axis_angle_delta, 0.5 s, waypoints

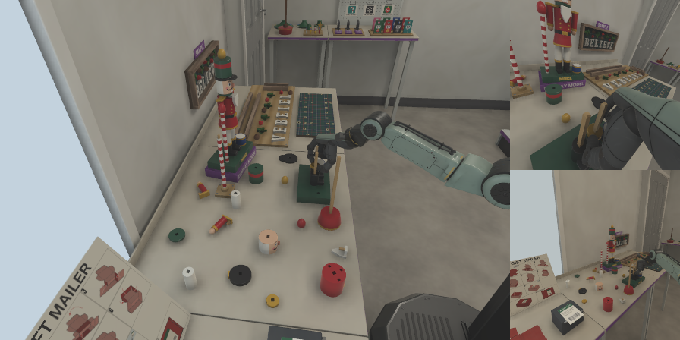R 582 -251 75, 34 19 -92, 55 -83 3, 15, tips 23 32 129, 23 78 131, 8 54 75, -13 52 67. Base. Camera 584 652 739, 18 -77 -61, -98 -20 -3

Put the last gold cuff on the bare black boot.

position: 0.0 0.0 0.0; gripper: 2.5; thumb: -0.1 -0.8 0.0; index: -0.1 0.9 -0.1; middle: 0.0 -0.2 0.9; ring: 0.0 -0.3 0.8
base: 0.0 0.0 0.0
